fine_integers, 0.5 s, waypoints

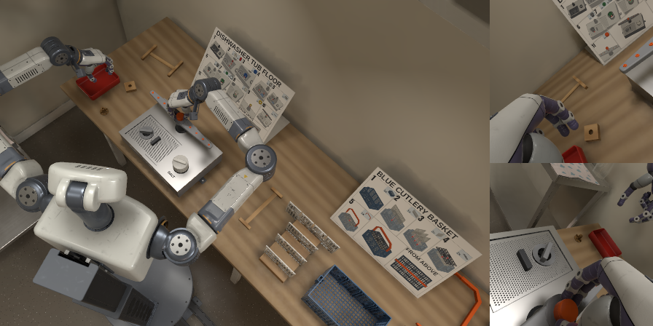R 554 6 167, 0 -1 -100, -10 99 -1, 21, tips 16 29 124, 24 64 125, 7 65 125, -10 41 57, -22 41 51. L 576 329 219, 0 0 -100, -88 47 0, 46, tips 15 -16 124, 24 -78 125, 6 -77 125, -10 -40 66, -21 -39 59. Base. Camera -139 -394 1478, 41 7 -91, 34 -94 8
55353,615,16719,1628,-31342,114,2073,1554,2850,12403,2368,6381,12498,673,6465,12455,-987,4135,5697,-2187,4118,5110,57626,32919,21863,16199,-26881,33,4637,1548,-1604,12417,2373,-7757,12508,602,-7724,12493,-960,-4040,6557,-2147,-3922,5945,0,0,0

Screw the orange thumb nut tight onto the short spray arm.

55468,646,16817,-10691,-29577,18,560,1852,6165,10996,2085,4719,11917,586,4901,11790,-987,4235,5597,-2159,4135,5062,57658,32945,21831,16195,-26874,13,4608,1535,-1615,12418,2374,-7739,12506,576,-7785,12523,-962,-4039,6565,-2134,-3930,5946,1,3,-1
